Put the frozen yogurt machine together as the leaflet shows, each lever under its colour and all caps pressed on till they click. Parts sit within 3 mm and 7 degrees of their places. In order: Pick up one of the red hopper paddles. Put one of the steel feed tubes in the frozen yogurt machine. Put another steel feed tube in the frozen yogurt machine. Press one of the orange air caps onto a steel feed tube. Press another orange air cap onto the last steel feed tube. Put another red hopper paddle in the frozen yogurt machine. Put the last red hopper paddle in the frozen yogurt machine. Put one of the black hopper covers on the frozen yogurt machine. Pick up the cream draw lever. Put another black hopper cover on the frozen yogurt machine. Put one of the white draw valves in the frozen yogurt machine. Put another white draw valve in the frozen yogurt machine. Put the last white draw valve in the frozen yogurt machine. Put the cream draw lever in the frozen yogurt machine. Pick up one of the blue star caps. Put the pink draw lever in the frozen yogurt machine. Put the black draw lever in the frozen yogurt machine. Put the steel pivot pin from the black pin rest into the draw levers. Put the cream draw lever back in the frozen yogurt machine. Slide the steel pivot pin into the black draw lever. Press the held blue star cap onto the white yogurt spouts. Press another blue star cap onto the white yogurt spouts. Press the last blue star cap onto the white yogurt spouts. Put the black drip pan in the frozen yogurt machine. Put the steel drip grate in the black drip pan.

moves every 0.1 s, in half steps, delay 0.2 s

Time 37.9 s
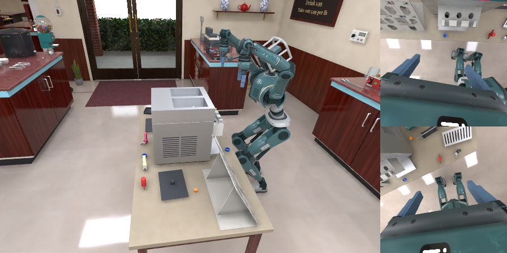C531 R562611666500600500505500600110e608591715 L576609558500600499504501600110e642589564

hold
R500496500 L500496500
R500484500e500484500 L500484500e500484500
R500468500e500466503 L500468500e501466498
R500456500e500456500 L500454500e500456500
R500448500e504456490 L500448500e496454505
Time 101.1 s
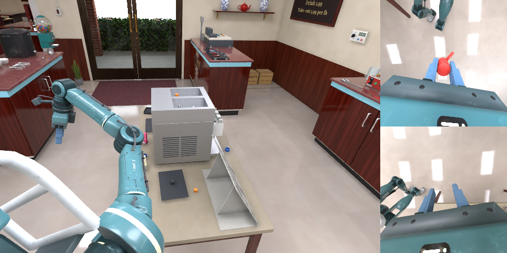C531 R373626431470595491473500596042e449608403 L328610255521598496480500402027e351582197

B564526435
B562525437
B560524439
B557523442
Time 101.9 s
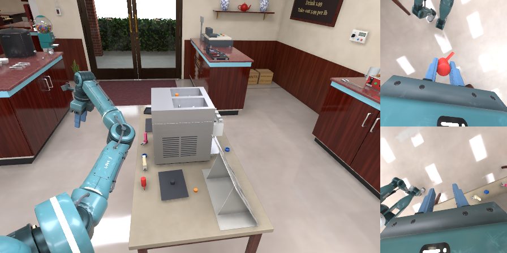C531 R381626461469595503510500600042e442608408 L275610314518598488446500416027e276582250

B535515463
B530513468
B525511474
B520509480
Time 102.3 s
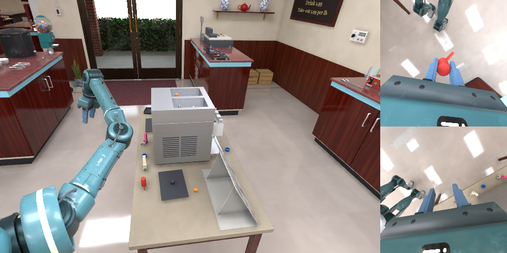C531 R386626469470595506521500598042e440608409 L264610336516598486437500423027e257582273

B514507486
B508504491
hold
hold
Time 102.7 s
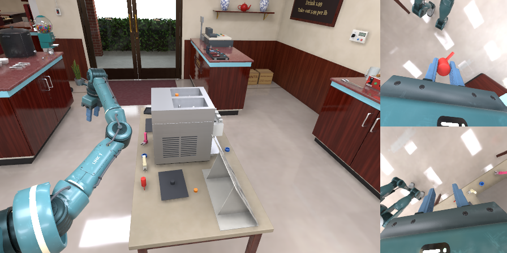C531 R388626473470595507526501597042e439608410 L259610345515598486433500426027e250582282

hold
hold
hold
hold
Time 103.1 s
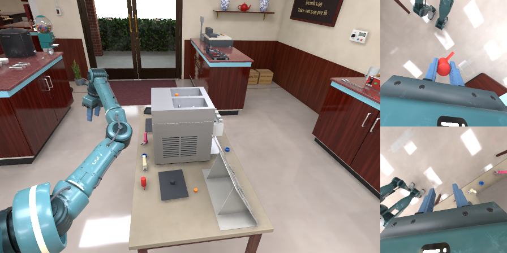C531 R388626472470595508526500597042e439608410 L260610345515598486433500426027e250582282

hold
B501501498
B504502494
B509504488
B514506483
B518508477
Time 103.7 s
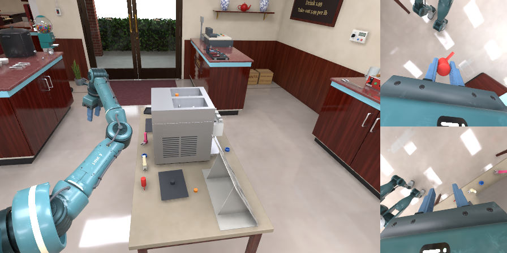C531 R389626473470595508527500596042e440607410 L259610347515598486432500427027e248582286

B522510471
B526512466
B530513461
B534514457
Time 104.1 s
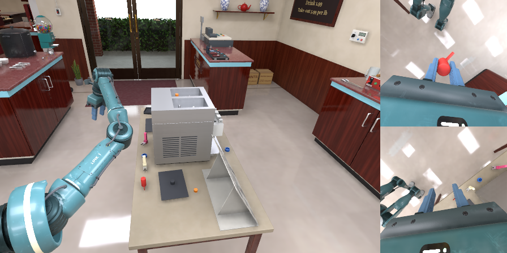C531 R395626476471595510534500594042e440608410 L256610361514598485427500432027e239582302

B538516452
B541518447
B545519442
B548520438
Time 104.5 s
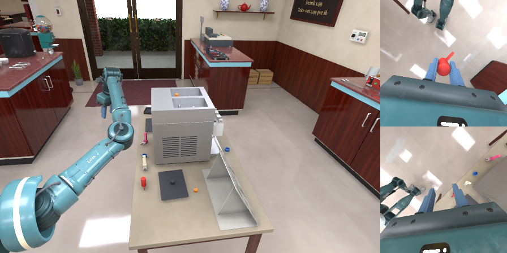C531 R406626482473595514547500588042e442608409 L252610387512598483418500443027e227582332

B551520435
B554521432
B556522428
B558523425
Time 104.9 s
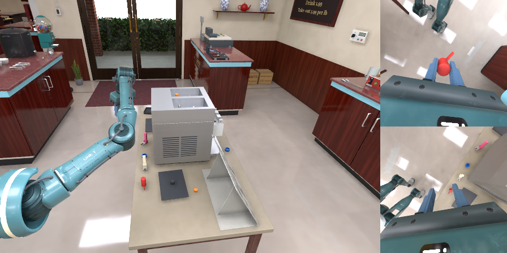C531 R422626486476595519563500578042e444608408 L253610422508598481409500460027e218582375

B561524422
B563525420
B563525419
B565525417
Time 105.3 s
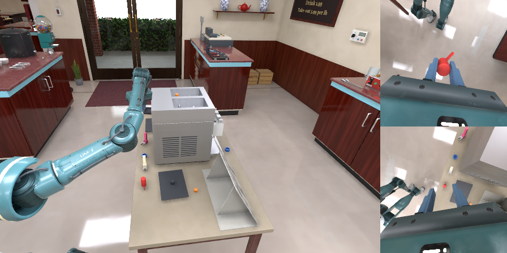C531 R443626487481595524579500561042e446608407 L263610465503598479402500482027e218582428

B566525416
B567526415
B567526415
B567526415
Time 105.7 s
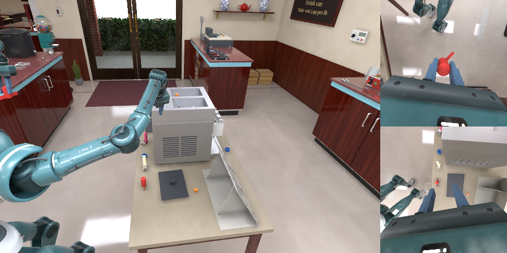C531 R465626483488595528592500539042e447608404 L286610507498598479400500507027e233582483

B566525415
B566525415
B564525418
B563525420
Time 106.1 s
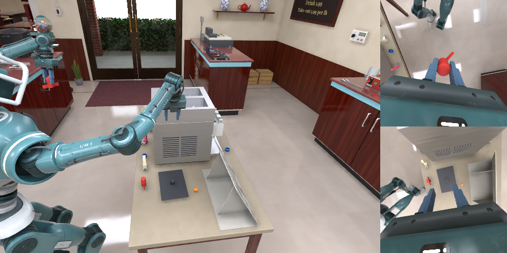C531 R483626475495595530599500517042e448608402 L314610539493598480405500530027e253582521

B562525421
B561524422
B558523425
B556522429
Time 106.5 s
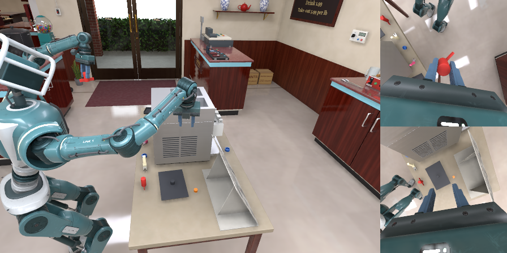C531 R502626459503595531599500489042e449608399 L357610568488598483417500555027e299582572

B553521432
B550520435
B547520439
B544519443
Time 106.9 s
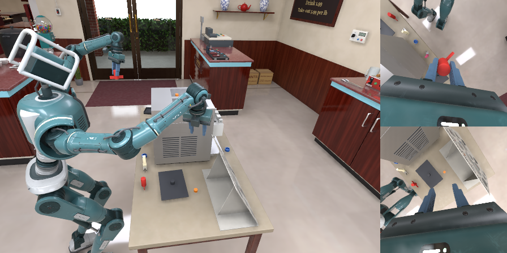C531 R513626446509595530595500470042e449608397 L391610580485598485429500570027e329582592

B540517448
B537516452
B534515457
B530513462
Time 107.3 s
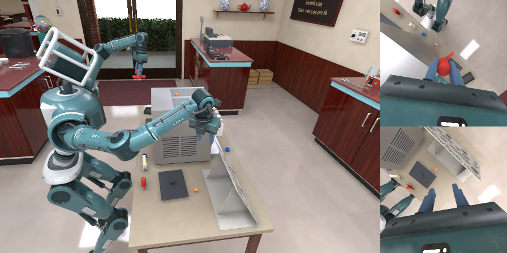C531 R520626430514595527588500452042e448608395 L427610585482598488444500583027e372582611

B525511467
B521509472
B517508478
B513506483
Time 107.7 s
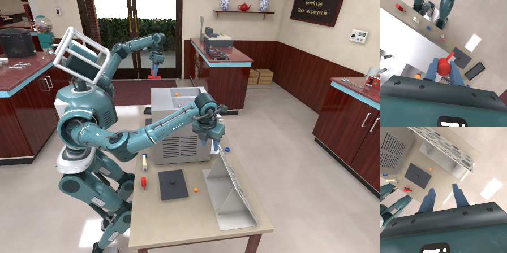C531 R524626421517595525582501443042e447608394 L448610585481598491453500588027e394582616

B509504489
B504502494
hold
hold
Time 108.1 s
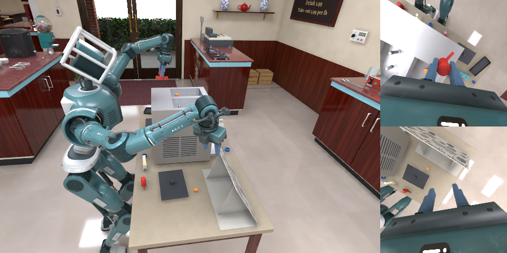C531 R525626417518595525579501439042e447608394 L457610585481598491457500590027e403582618

hold
hold
R498514509500498500500
R496530520497496500500
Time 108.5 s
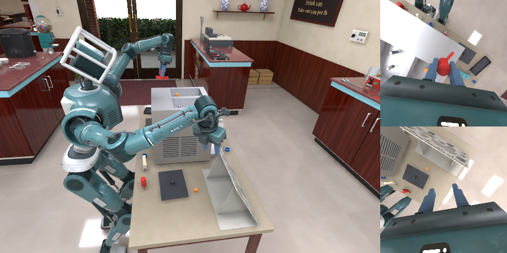C531 R524626417519595525579500439042e447608394 L457610584481598491457500590027e402582618

R495554530496490499500
R493576542494484500500
R491594550493480502500
R488604553492476501500
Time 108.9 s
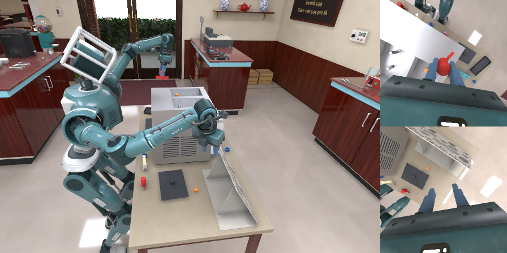C531 R523635422518596523582499443042e446613391 L457610584481598491457500590027e402582618

R488608553492474501500e506530500
R488606553490472502500
R490606555490468502500
R490608555490466502500
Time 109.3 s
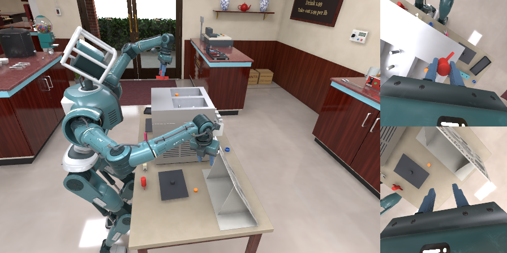C531 R521658433513597520591496459042e447620391 L457610584481598491457500590027e402582618

R490610552492468503500
R490608552492468503500e525532529
R490608552492470503500
R490608552493470502500
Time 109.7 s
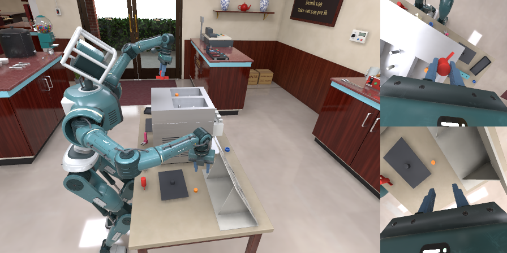C531 R518682445506599515599496484042e452628397 L457610584481598491457500590027e402582618

R488606550495474503500
R491600547495478503500
R492586543496482502500
R494570534499486502500e514526536
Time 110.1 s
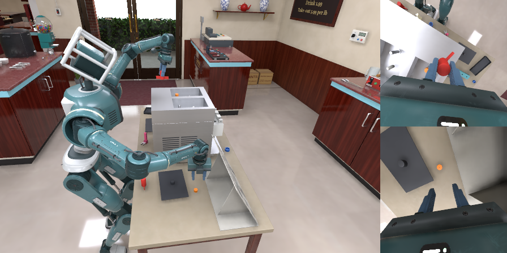C531 R516706457501599510600499505042e458638406 L457610584481598491457500591027e403582618

R496550523499490502500
R498530514
R498514506
R500504503
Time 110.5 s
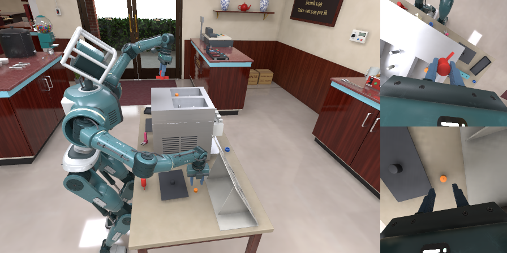C531 R514720464498600509599500515042e460643412 L457610584481598491457500591027e402582618

hold
hold
R500498500
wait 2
R500500500500498500500
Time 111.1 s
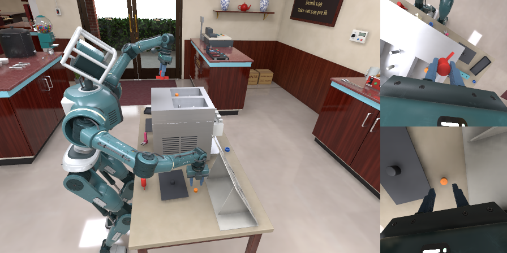C531 R514721464499600509599500515042e460643413 L457610584481598491457500590027e402582618

hold
hold
R500518506
R502536510
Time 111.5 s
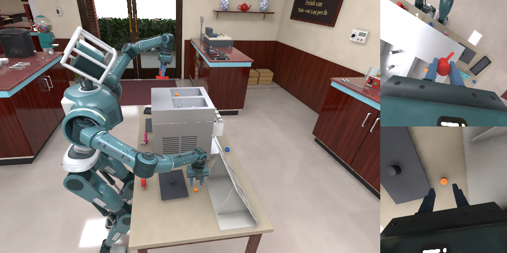C531 R514721464499600509599500515042e460643413 L457610584481598491457500590027e402582618

R501546508500502500500
R500548503
R500542500
R500532500
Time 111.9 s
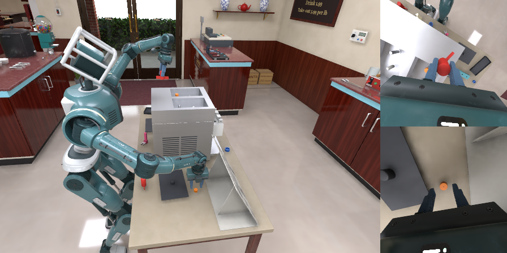C531 R514730466498600509599500515042e460648416 L457610584481598491457500590027e402582618

R500516500
R500504500
hold
R500500500500500500460
